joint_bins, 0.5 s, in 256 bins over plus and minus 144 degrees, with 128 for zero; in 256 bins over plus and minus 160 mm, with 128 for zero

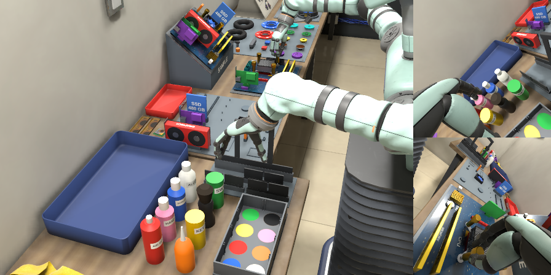R joints 54 89 -42 73 154 -87 -49, 524 -462 76, 0 0 -100, 41 91 0, 10, tips 13 26 104, 20 47 105, 5 50 106. L joints 69 128 -46 123 -90 66 -173, 425 406 234, -6 0 -100, -100 -1 6, 81, tips 13 10 103, 18 -89 104, 3 -90 105. Torso joints 159. Base. Camera 216 1151 841, 30 -76 -58, -94 -34 -4

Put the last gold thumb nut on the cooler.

127 128 128 128 127 129 127 0 128 128 128 128 128 128 128 128 128 128 128 128 128 128 128 128 255 128 128 128 128 128 128 128 128 128 128 128 128 128
